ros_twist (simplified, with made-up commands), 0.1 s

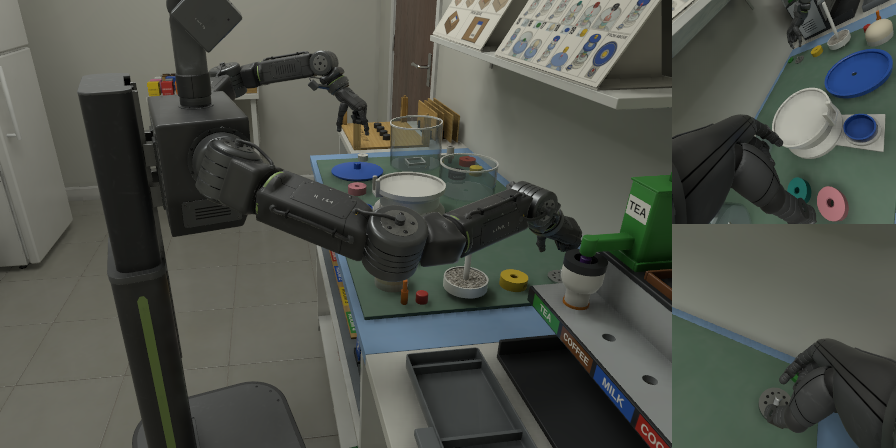R 706 -334 92, 20 40 -89, 96 -25 11, 16, tips 12 19 104, 12 60 105, 6 36 62, -9 33 56, -18 33 50. L 504 259 211, 0 0 -100, -66 75 0, 51, tips 12 4 104, 13 -83 105, 6 -36 62, -8 -34 55, -18 -33 50. Base. Camera -56 -1055 603, 32 84 -43, 93 -36 -1

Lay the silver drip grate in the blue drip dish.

right_twist: {linear: {x: 0.065, y: -0.024, z: -0.066}, angular: {x: 0.20, y: 0.16, z: -0.27}}
right_gripper: {position: 0.017}
right_thumb: {thumb_x: 0.000, thumb_y: 0.000, thumb_z: 0.000}
right_index: {index_x: 0.000, index_y: 0.000, index_z: 0.000}
right_middle: {middle_x: 0.000, middle_y: 0.000, middle_z: 0.000}
right_ring: {ring_x: 0.000, ring_y: 0.000, ring_z: 0.000}
right_little: {little_x: 0.000, little_y: 0.000, little_z: 0.000}
left_twist: {linear: {x: 0.000, y: 0.000, z: 0.000}, angular: {x: 0.00, y: 0.00, z: 0.00}}
left_gripper: {position: 0.051}
left_thumb: {thumb_x: 0.000, thumb_y: 0.000, thumb_z: 0.000}
left_index: {index_x: 0.000, index_y: 0.000, index_z: 0.000}
left_middle: {middle_x: 0.000, middle_y: 0.000, middle_z: 0.000}
left_ring: {ring_x: 0.000, ring_y: 0.000, ring_z: 0.000}
left_little: {little_x: 0.000, little_y: 0.000, little_z: 0.000}
cmd_vel: {linear: {x: 0.000, y: 0.000}, angular: {z: 0.00}}
